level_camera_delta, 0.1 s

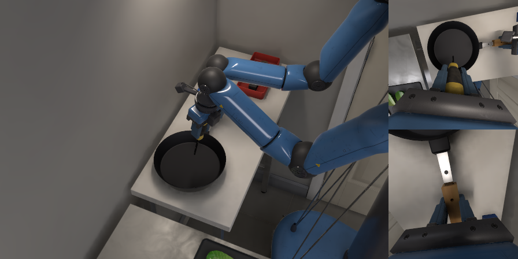R 56 1238 1120, 0 100 1, -91 0 41, 30. L -2 1057 885, -14 99 9, 70 3 72, 30. Camera 1279, -1 77 64, 100 2 0

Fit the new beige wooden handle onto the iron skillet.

R495499489500500500490 L500500500500500500490
